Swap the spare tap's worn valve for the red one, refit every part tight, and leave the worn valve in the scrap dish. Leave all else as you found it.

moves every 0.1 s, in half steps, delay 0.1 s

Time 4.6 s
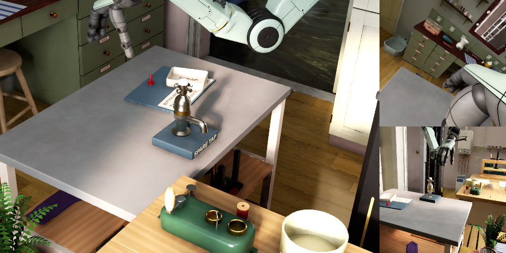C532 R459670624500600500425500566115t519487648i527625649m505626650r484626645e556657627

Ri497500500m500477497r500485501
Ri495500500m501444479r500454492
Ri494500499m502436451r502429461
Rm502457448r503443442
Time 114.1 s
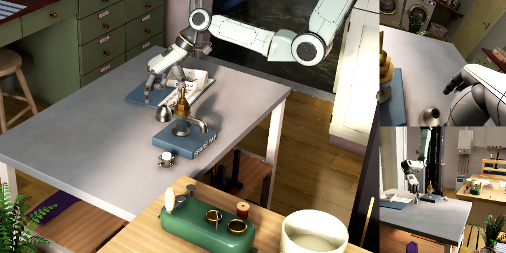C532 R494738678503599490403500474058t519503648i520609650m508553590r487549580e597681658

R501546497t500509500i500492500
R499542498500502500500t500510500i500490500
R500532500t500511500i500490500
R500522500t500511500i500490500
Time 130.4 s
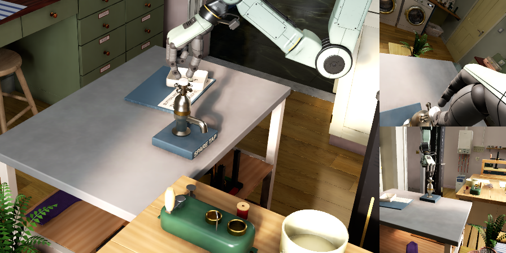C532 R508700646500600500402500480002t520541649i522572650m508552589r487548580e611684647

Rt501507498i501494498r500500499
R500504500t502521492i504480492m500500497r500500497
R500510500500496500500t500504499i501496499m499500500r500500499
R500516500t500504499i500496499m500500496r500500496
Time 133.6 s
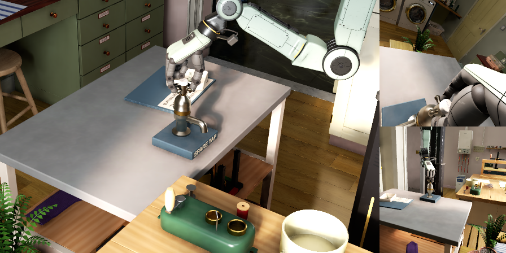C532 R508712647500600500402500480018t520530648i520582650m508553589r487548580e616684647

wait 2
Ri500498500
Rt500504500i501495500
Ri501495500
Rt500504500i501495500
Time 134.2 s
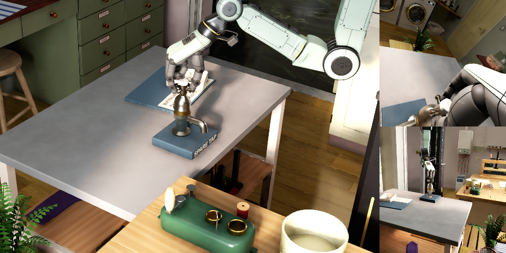C532 R508712647500600500402500480014t520533648i521579650m508553589r487548580e616684647

R500500500500502500500t499503500i500495500
Rt500503500i500495500
Rt500499500i500498499
Rt501508498i502490497m500500498r500501498
Rt502517495i503482494m500499496r500500496
R501498502500502500500t502522493i504478492
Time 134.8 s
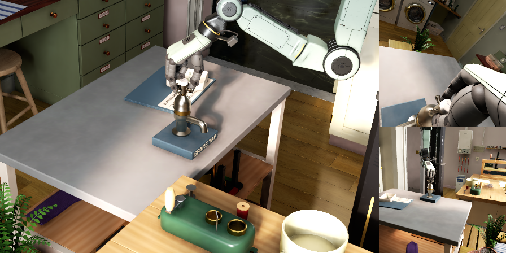C532 R508712646500600500402500481009t520535648i521575650m508553589r487548579e616684647

R501496502m500500496r500500496
R500494500i503478492m500500496r500500497
R500492500m500500496r500500497
Rm500500496r500501497
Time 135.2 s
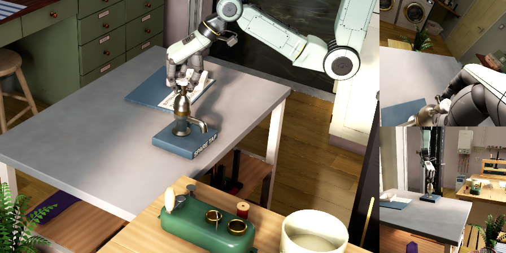C532 R508712646500600500402500481007t520537648i522573650m508552584r487548574e616684646

hold
Rt503522493m500500496r500501497
R501494502t502517495i503483494m500500498
R501500502t501506499i501494499m500500501r500499500
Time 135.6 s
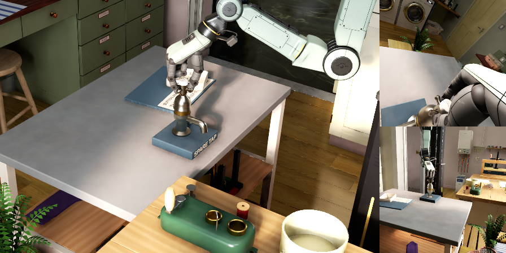C532 R507712646500600500402500481007t519536648i521573650m508552579r487550571e616684646

R501506502t500499500i500501500r500499502
Rr500500502
Rt500499500
R500506500i500500499
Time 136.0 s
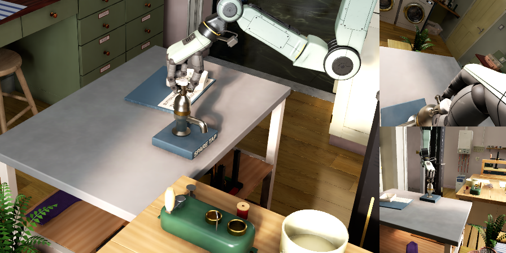C532 R508712647500600500402500481010t520535648i521575650m508552580r487549572e616684646

Rt500497500i499502500
Rt500493500i499508500m500500503r500499502
R502496499t500490500i498512500m500498504r500499505
R500486500t500489500i499512500m500498505r500499506
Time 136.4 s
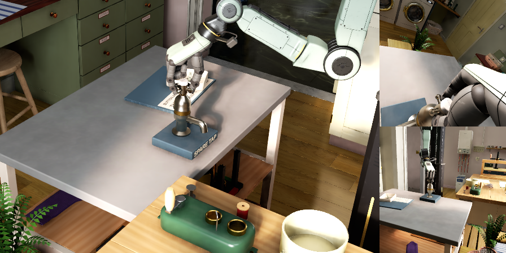C532 R507713647500600500402500481015t519531648i520578650m508552581r487549572e616684646

R500472500t500489500i499511500m500499504
R500452500t500489500i500510500m499502505r500500503
R504438500i500508500
R532438501t500497500
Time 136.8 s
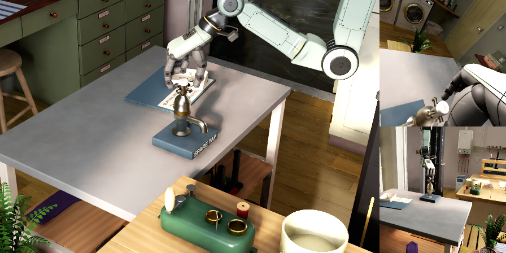C532 R508706647500600500402500481036t519517649i519594650m508551587r487548579e614684647

R562448501
R574462500
R571474500
R562482501
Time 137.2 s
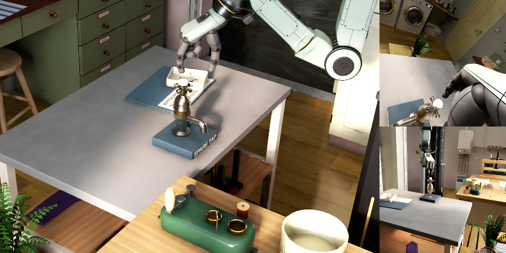C532 R519695646499600500402499481042t519514649i519598650m507553589r487548579e619685646

R550488501
R539492501
R531494499
R518496498
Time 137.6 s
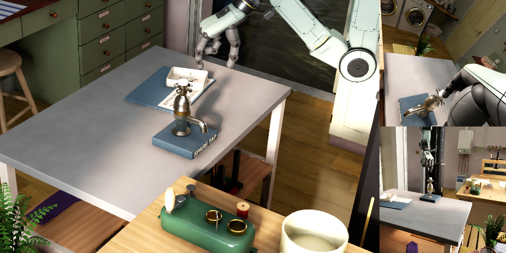C532 R530691646500600500402500481042t519514649i519598650m507553589r487548579e628684645

hold
R500500500
R498500501
hold
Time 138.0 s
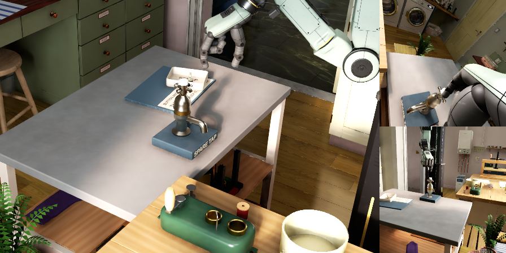C532 R533691646500600500402500481042t519514649i519598650m507553589r487548579e630684644

hold
hold
hold
hold
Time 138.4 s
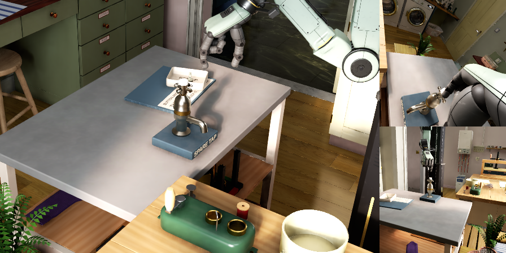C532 R533691646500600500402500481042t519514649i519598650m507553589r487548579e629684644

hold
hold
hold
hold
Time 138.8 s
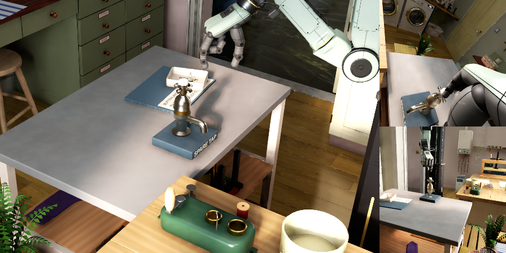C532 R533691646500600500402500481042t519514649i519598650m507553589r487548579e629684644

hold
hold
hold
hold
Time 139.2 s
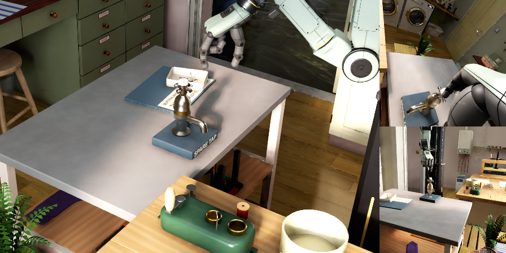C532 R533691646500600500402500481042t519514649i519598650m507553589r487548579e629684644

done
